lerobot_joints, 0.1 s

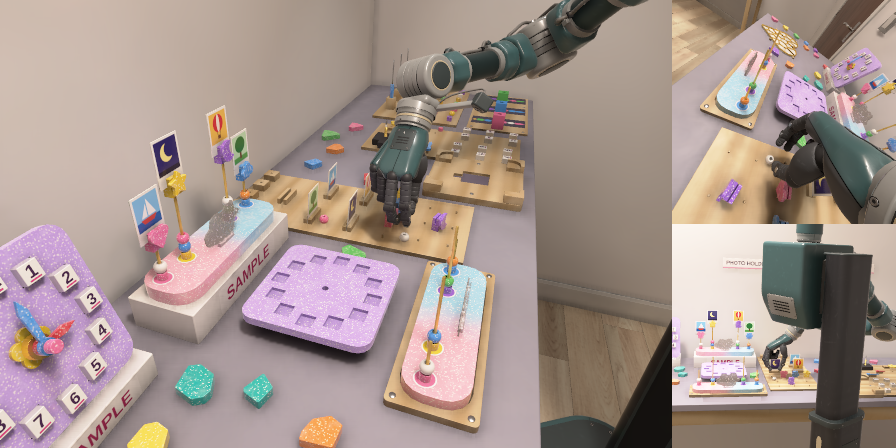R joints -8 54 -10 113 69 -56 -27, 402 -226 882, -5 5 -100, 69 72 1, 23, tips 15 28 124, 24 66 126, 6 66 125, -10 40 66, -22 39 60. Torso joints 801. Base. Camera 669 381 1255, -20 -83 -52, -97 23 1
{"j1.pos": -8.0, "j2.pos": 53.5, "j3.pos": -9.9, "j4.pos": 113.2, "j5.pos": 69.2, "j6.pos": -56.3, "j7.pos": -27.0, "grip.pos": 24, "thumb_x.pos": 15.3, "thumb_y.pos": 28.2, "thumb_z.pos": 123.9, "index_x.pos": 24.1, "index_y.pos": 65.7, "index_z.pos": 125.6, "middle_x.pos": 5.9, "middle_y.pos": 65.9, "middle_z.pos": 125.1, "ring_x.pos": -9.8, "ring_y.pos": 40.3, "ring_z.pos": 66.0, "little_x.pos": -21.5, "little_y.pos": 38.9, "little_z.pos": 59.6, "t1.pos": 800.9, "forward.pos": 0.0, "left.pos": 0.0, "turn_left.pos": 0.0}

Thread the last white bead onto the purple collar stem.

{"j1.pos": -8.2, "j2.pos": 52.2, "j3.pos": -11.2, "j4.pos": 110.9, "j5.pos": 68.6, "j6.pos": -54.8, "j7.pos": -29.0, "grip.pos": 24, "thumb_x.pos": 15.4, "thumb_y.pos": 27.9, "thumb_z.pos": 123.9, "index_x.pos": 24.1, "index_y.pos": 65.7, "index_z.pos": 125.6, "middle_x.pos": 5.9, "middle_y.pos": 66.0, "middle_z.pos": 125.0, "ring_x.pos": -9.9, "ring_y.pos": 40.6, "ring_z.pos": 65.6, "little_x.pos": -21.0, "little_y.pos": 39.0, "little_z.pos": 58.8, "t1.pos": 800.9, "forward.pos": 0.0, "left.pos": 0.0, "turn_left.pos": 0.0}
